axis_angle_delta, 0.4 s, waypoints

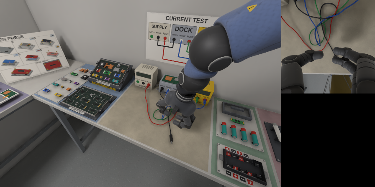R 504 82 83, 21 14 -97, -12 -98 -17, 25, tips 0 -24 159, 15 23 160, -15 23 160. Camera 129 37 528, 67 36 -65, 47 -88 0

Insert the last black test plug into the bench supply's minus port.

position: -3.3 -2.0 -2.8; rotation: -0.36 0.29 0.89 30.5; gripper: 2.5; thumb: 0.0 0.0 0.0; index: 0.0 0.0 0.0; middle: 0.0 0.0 0.0
